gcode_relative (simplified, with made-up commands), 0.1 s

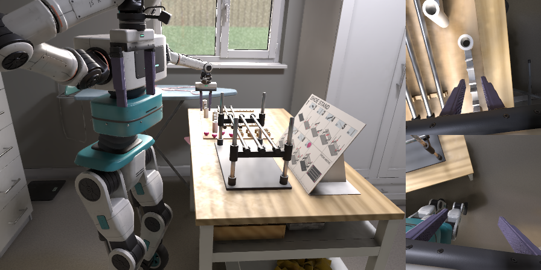R 260 -279 366, 0 0 -100, 0 -100 0, 128. L 92 746 36, 0 0 -100, -93 -38 0, 40. Base. Camera 679 -930 553, -31 88 -36, 94 34 2

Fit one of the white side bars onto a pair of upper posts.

T2 G91 G1 X0.1 Y0.1 Z-1.1 A0.0 B0.0 C0.0 S0.0
